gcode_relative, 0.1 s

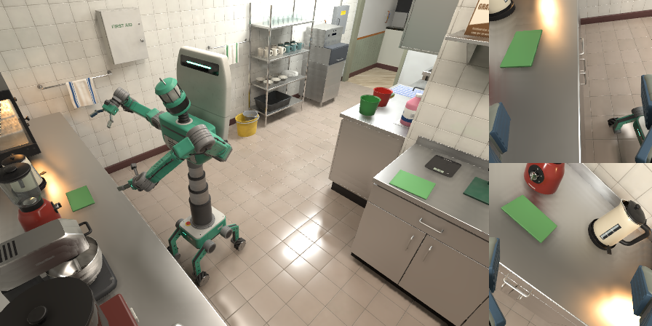R 372 -407 368, 84 4 -54, 24 -92 31, 116. L 476 64 218, -3 -87 -49, -100 1 4, 116. Base. Camera 931 1258 1146, -61 -54 -58, -66 75 0

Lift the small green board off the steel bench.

T1 G91 G1 X0.0 Y-0.1 Z0.0
T2 G91 G1 X-0.1 Y0.4 Z-0.5
